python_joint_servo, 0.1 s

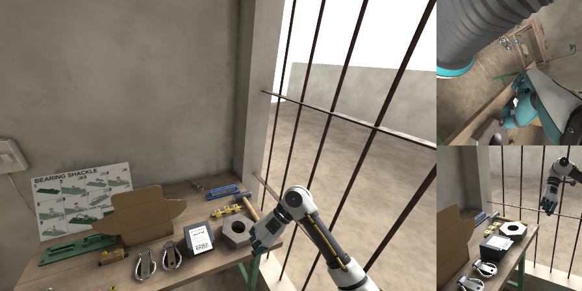R joints 13 37 109 82 -105 -95, 404 -271 195, 30 13 -94, -46 89 -2, 26, tips 16 18 106, 16 75 108, 6 43 74, -10 41 66, -21 39 59. Torso joints 458. Base. Camera 79 -30 789, 85 -24 -47, -27 -96 0
arm.servo_j([0.233, 0.645, 1.904, 1.435, -1.838, -1.661])
arm.gripper.move(0.026)
arm.move_thumb(0.016, 0.018, 0.106)
arm.move_index(0.016, 0.075, 0.108)
arm.move_middle(0.006, 0.043, 0.074)
arm.move_ring(-0.010, 0.041, 0.066)
arm.move_little(-0.021, 0.039, 0.059)
torso.move(0.458)
base.move(0.000, 0.000, 0.000)

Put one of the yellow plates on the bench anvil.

arm.servo_j([0.234, 0.644, 1.901, 1.435, -1.839, -1.662])
arm.move_thumb(0.016, 0.019, 0.106)
arm.move_ring(-0.009, 0.041, 0.067)
arm.move_little(-0.021, 0.039, 0.060)
base.move(0.003, -0.001, 0.003)
